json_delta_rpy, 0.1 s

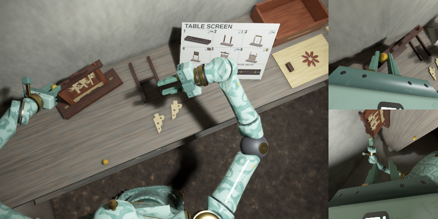R 545 -155 389, -4 91 -40, -58 -35 -74, 30. L 640 280 254, 67 -24 -70, -35 -94 -1, 24. Base. Camera 243 -131 1212, 26 -2 -96, -10 -99 0

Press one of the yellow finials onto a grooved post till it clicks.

{"right": {"position": {"x": -0.3, "y": 0.1, "z": 0.2}}, "left": {"position": {"x": 0.1, "y": -0.2, "z": -2.1}, "grip": 0.00}}
